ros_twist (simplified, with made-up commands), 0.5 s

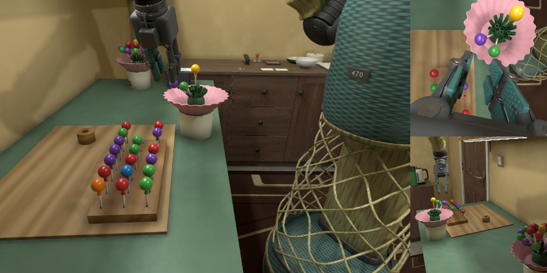R 674 -200 229, -30 -32 -90, -72 70 -1, 29. Camera 917 392 380, -46 -76 -46, -86 51 2

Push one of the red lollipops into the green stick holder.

twist: {linear: {x: 0.028, y: -0.016, z: -0.054}, angular: {x: 0.42, y: -0.42, z: 0.38}}
gripper: {position: 0.029}
